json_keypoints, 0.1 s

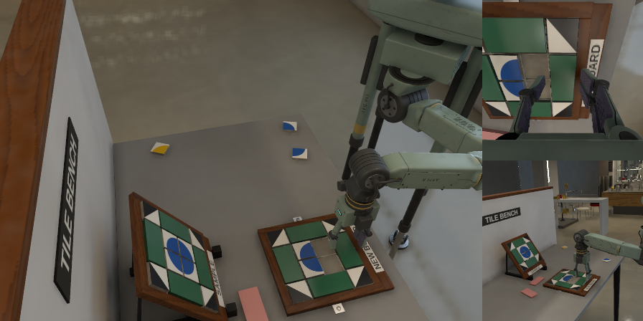R 693 69 50, 2 0 -100, -78 62 -1, 62. Base. Camera 1327 211 885, -58 -44 -69, -60 80 0
{"arm": {"points": [690.8, 68.8, 170.5, 724.6, 43.2, 51.0, 660.8, 94.2, 50.0]}, "base": [0.0, 0.0, 0.000]}

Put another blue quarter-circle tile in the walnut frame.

{"arm": {"points": [656.1, 41.2, 186.8, 700.8, 16.5, 70.6, 637.1, 68.6, 64.3]}, "base": [-0.1, -0.2, 0.000]}
